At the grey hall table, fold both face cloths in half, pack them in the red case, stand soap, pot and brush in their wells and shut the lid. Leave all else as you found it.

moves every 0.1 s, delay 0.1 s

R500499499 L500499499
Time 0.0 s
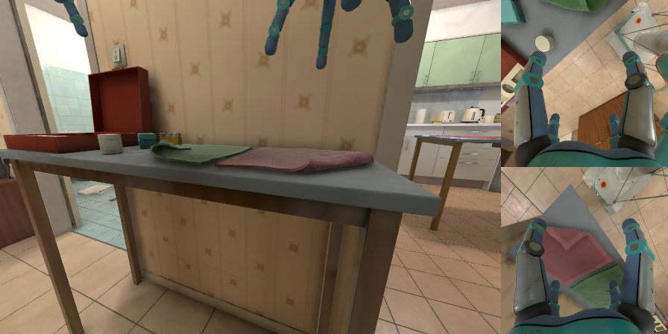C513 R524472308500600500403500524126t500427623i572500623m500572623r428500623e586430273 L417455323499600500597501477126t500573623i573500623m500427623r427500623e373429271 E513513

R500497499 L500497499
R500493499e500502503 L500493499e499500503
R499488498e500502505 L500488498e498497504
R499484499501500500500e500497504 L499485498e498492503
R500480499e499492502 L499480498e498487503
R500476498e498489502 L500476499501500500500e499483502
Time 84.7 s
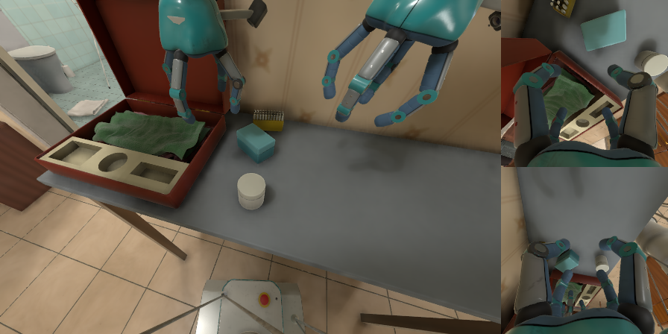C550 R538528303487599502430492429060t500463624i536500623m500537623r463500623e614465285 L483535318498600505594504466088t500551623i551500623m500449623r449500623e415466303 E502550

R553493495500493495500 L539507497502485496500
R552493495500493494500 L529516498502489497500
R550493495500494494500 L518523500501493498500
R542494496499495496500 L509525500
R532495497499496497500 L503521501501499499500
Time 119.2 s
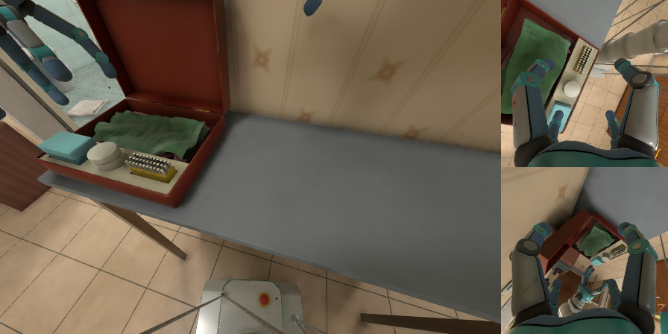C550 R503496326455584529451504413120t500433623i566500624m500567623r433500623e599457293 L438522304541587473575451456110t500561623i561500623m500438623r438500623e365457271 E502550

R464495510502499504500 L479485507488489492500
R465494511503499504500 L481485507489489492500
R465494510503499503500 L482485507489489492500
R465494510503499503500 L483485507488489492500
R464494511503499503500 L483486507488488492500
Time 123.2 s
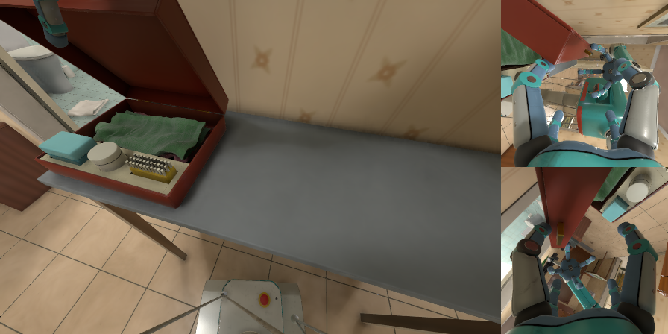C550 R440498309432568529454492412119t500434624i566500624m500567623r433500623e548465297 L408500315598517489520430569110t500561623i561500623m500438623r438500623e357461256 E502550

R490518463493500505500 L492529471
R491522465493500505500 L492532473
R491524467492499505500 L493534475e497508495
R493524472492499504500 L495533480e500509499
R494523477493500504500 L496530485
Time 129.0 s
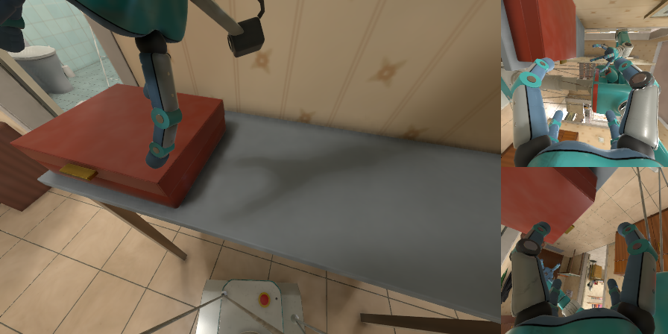C550 R467516284439579493472470409121t500433623i566500623m500567623r433500623e571470299 L376518301598517489520431569110t500562623i562500624m500438623r438500623e356472254 E502550

done
